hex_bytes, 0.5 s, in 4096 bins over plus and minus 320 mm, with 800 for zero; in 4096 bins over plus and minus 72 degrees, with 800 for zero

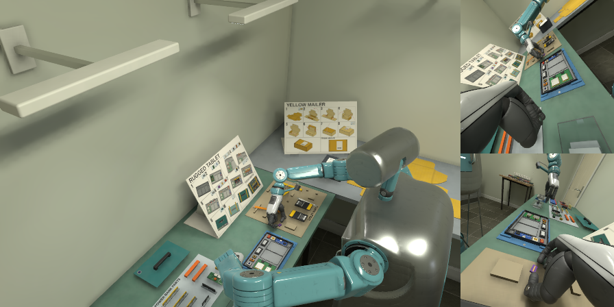R 197 1139 1152, 27 93 -26, -70 0 -71, 13, tips 17 27 106, 18 67 107, 7 44 74. L 5 1074 831, 0 100 1, -13 0 -99, 0, tips 21 -44 80, 17 -47 124, 6 -43 74. Base. Camera 1145, -1 55 84, 100 2 0

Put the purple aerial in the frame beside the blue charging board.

7FC80080D8675C4862DBB800800800800800800800800800800800800800800800FFF800800800800800800800800800800800800
